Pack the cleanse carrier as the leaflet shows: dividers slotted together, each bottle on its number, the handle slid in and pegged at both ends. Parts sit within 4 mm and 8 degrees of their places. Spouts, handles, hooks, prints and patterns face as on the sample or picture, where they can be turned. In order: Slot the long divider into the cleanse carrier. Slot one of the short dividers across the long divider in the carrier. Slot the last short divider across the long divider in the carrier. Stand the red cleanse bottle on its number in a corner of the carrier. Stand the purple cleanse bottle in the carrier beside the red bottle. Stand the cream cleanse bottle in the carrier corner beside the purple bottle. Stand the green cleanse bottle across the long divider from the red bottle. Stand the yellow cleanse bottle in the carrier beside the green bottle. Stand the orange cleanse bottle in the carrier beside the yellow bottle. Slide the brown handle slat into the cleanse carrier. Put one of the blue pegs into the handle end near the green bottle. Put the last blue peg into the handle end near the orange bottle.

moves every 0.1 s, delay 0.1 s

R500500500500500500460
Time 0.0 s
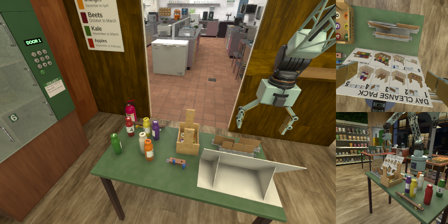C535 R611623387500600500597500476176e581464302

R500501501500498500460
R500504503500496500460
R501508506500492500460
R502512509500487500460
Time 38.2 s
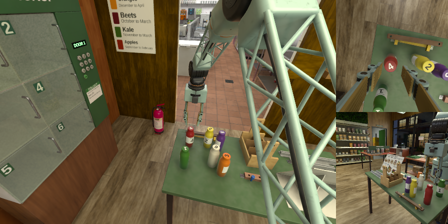C535 R539650437501600500599499483058e546493345

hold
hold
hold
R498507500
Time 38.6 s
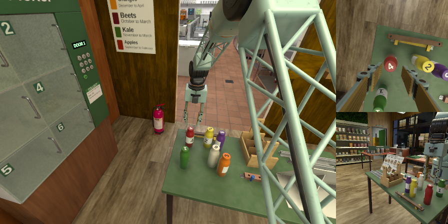C535 R539650437500600500599500483058e546493345

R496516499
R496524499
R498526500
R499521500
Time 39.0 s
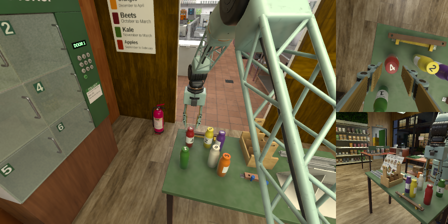C535 R537656437500600500599500483058e545496347

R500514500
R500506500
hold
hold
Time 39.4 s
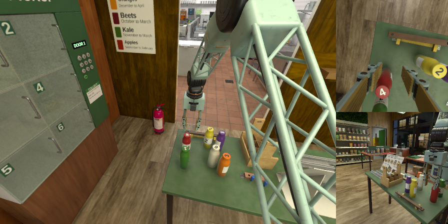C535 R537663437500600500599500483058e544499350

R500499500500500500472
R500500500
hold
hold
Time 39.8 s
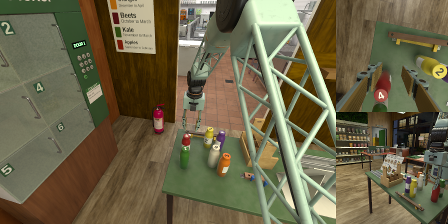C535 R537663437500600500599500483057e544499350

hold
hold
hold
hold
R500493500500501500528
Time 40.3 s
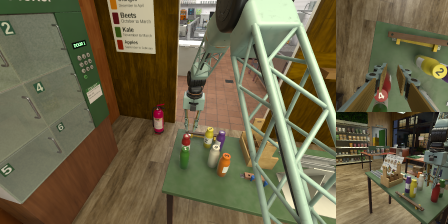C535 R537663437500600500599500483030e544499350

R500486499500502500500
R497481493500503500500
R493483486500503500500
R487488474500504500500
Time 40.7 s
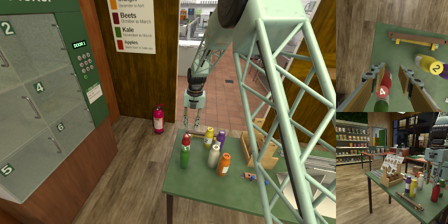C535 R537658436500600500598500480048e544496347

R483494465500505500500
R483499467499504500500
R487503474499503500500
R493513486
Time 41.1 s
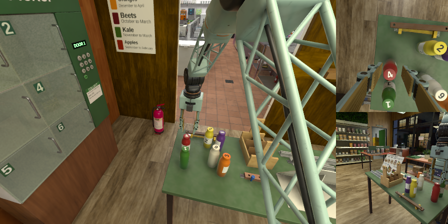C535 R530655423500600501597500474057e541488339

R497520494
R500520499
R500513500
R500505500
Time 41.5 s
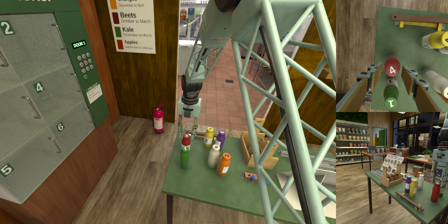C535 R529662419500600500596500473057e539489340

hold
hold
R500500500500501500472
hold
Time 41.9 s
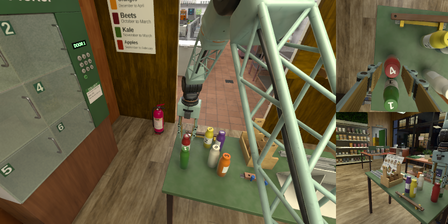C535 R529663419500600500596500473057e539490341

hold
hold
hold
hold
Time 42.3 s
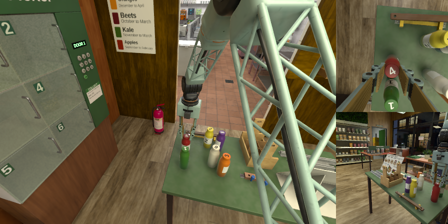C535 R529663419500600500596500472040e539490341

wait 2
R500492500500498500500
R500482500500496500500
R502466499500493500500
R506454499500490500500
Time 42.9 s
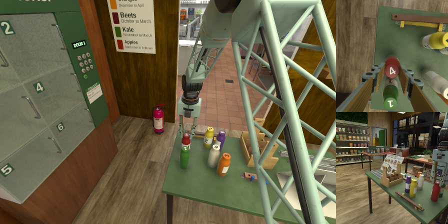C535 R529660419500600500597500475040e540489340

R514448498500488500500
R522450497500487500500
R532456496499487500500
R539462494499487500500
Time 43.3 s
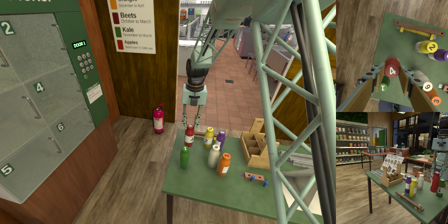C535 R534640418500600501600500492040e544479328

R546471493499487500500
R550477492500488499500
R552482492500489499500
R553483491500489498500
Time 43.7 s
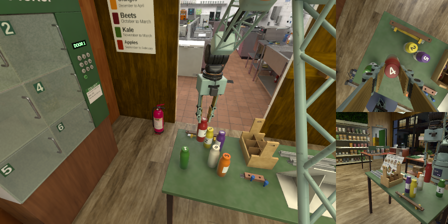C535 R550627416499600500600501510040e554472320

R553484492500489498500
R553484492500489498500
R553484492500489499500
R553485491499489499500
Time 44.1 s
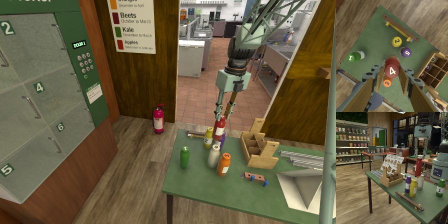C535 R576619412499600501596501528040e565469314

R554485491499489498500
R553485492500489498500
R553484492500489498500
R553484492500489498500
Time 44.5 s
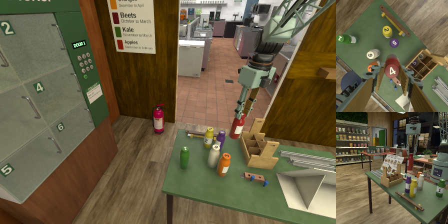C535 R599613408499600500590501544040e575467310

R553484492500489498500
R551485492500489498500
R545487493500490499500
R537489494500492499500
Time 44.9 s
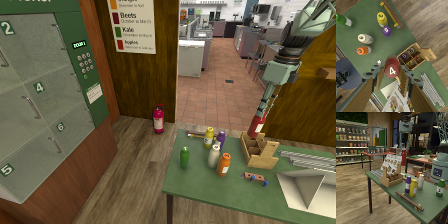C535 R621606404499600500581501559040e585467307

R526492496500495498500
R515495498500497498500
R506498500
hold
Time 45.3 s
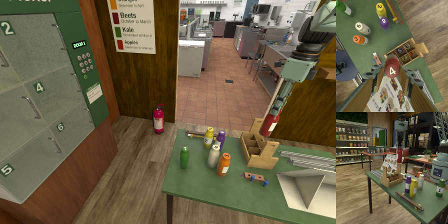C535 R634603402499600500575501566040e590468305

hold
hold
R500505500
R500513500
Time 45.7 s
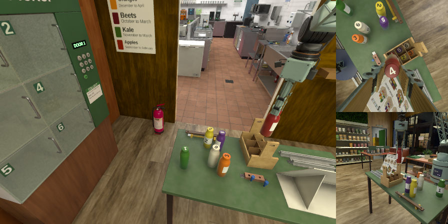C535 R634603403500600500575500566040e590468306

R500527500
R500536500
R500542500
R499543499
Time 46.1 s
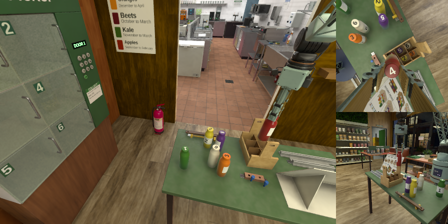C535 R634614403500600500575500566040e592470309

R500544500
R500543500
R500543500
R500542500
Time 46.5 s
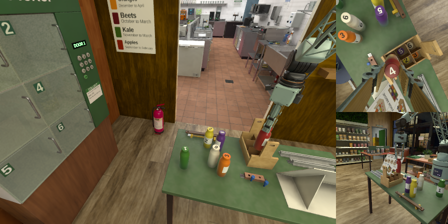C535 R634633403500600500575500566040e595477318

R500541500
R499539499
R500532500
R500524500
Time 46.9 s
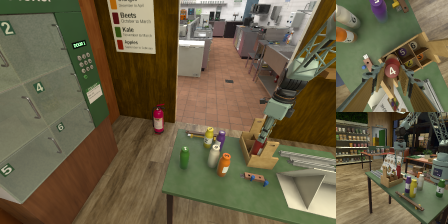C535 R634650403500600500575500566040e599484326

R500517499
R500511499
R500505500
R500502500500501500510
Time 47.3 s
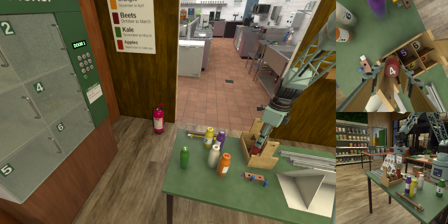C535 R634661402500600500575500566040e601489330

R500501500500501500508
R500501500500500500500
hold
hold
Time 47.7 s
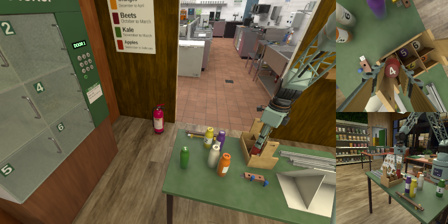C535 R634661403500600500576500565040e601489331

hold
hold
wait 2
R500494500500498500510
R499487500500496500500
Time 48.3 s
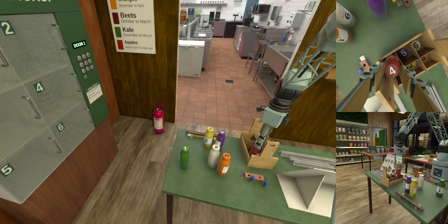C535 R634661403500600500575500566048e601489331

R494481502500493500500
R488481506500490500500
R477488512500488500500
R466494518500486500500
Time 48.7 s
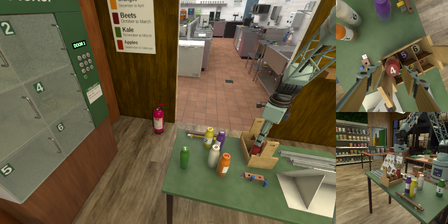C535 R632655403500600500570500571058e598486328

R458497522499485500500
R456497523499485500500
R456497523500484501500
R456497523501484501500
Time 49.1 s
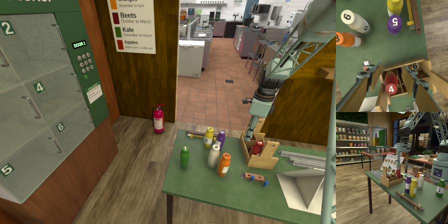C535 R615652413501600499551500586058e588486332

R457497522501485501500
R459497522501485501500
R465498519500487501500
R472498515500490501500
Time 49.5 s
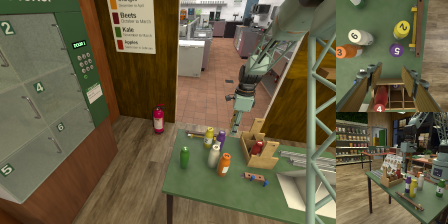C535 R598651421501600500532500595058e577487337

R481499510501493502500
R489499505501496502500
R496499502
hold
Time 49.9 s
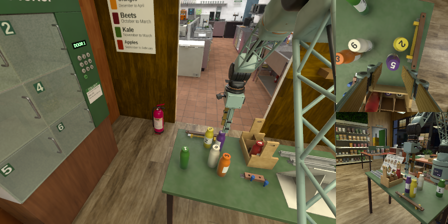C535 R587650427501600499518500598058e572489339

R500500500
hold
R500501500
R500507500
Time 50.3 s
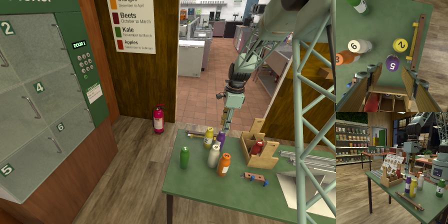C535 R587650427500600500518500598058e572489339

R500515501
R499524501
R499527500
R499522501
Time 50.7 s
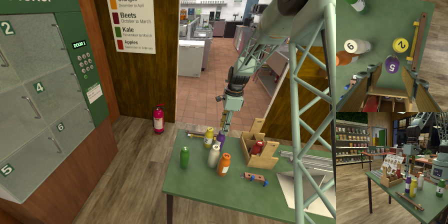C535 R586656427500600500518501598058e573492342

R500514500
R500506499
R500502500
hold
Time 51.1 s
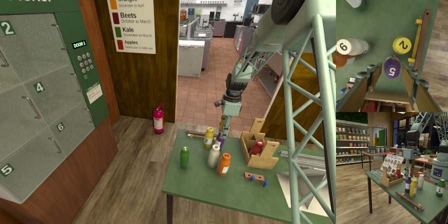C535 R586663427500600500518500598058e573495345

R500500500500500500471
hold
hold
hold
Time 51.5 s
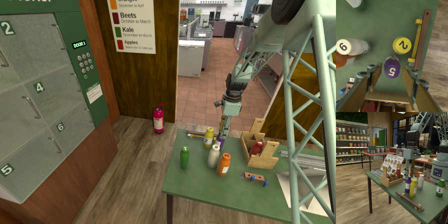C535 R586663427500600500518500598058e573495345

hold
hold
hold
hold
R500498500500502500500
